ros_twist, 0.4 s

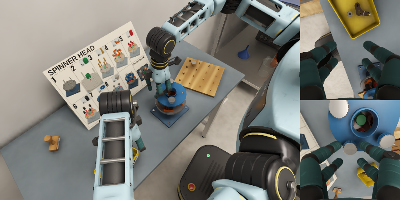R 436 45 164, 3 7 -100, -92 39 0, 29, tips 19 -22 131, 19 23 131, -19 22 131, -19 -22 131. L 386 275 175, 0 0 -100, 91 -42 0, 46, tips 19 31 131, 19 -31 131, -19 -32 131, -19 31 131. Base. Camera 184 406 739, 36 -44 -82, -82 -57 -5

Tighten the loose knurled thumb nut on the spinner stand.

right_twist: {linear: {x: -0.034, y: 0.005, z: -0.005}, angular: {x: 0.00, y: 0.00, z: 2.20}}
right_gripper: {position: 0.029}
right_thumb: {thumb_x: 0.000, thumb_y: 0.000, thumb_z: 0.000}
right_index: {index_x: 0.000, index_y: 0.000, index_z: 0.000}
right_middle: {middle_x: 0.000, middle_y: 0.000, middle_z: 0.000}
right_ring: {ring_x: 0.000, ring_y: 0.000, ring_z: 0.000}
left_twist: {linear: {x: 0.000, y: 0.000, z: 0.000}, angular: {x: 0.00, y: 0.00, z: 0.00}}
left_gripper: {position: 0.046}
left_thumb: {thumb_x: 0.000, thumb_y: 0.000, thumb_z: 0.000}
left_index: {index_x: 0.000, index_y: 0.000, index_z: 0.000}
left_middle: {middle_x: 0.000, middle_y: 0.000, middle_z: 0.000}
left_ring: {ring_x: 0.000, ring_y: 0.000, ring_z: 0.000}
cmd_vel: {linear: {x: 0.000, y: 0.000}, angular: {z: 0.000}}
